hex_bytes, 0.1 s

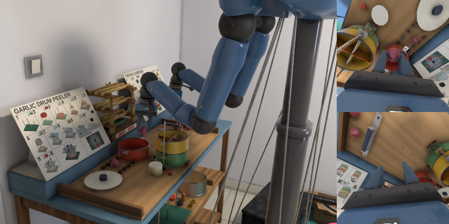R 30 513 1670, -13 99 6, 34 10 -94, 52. L -96 509 1360, -11 99 7, -99 -10 -9, 34. Base. Camera 1480, 1 30 95, 100 -3 0

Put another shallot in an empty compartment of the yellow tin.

8C771588C7C180F6FA72B73C6F37EA832822755FFF800800800
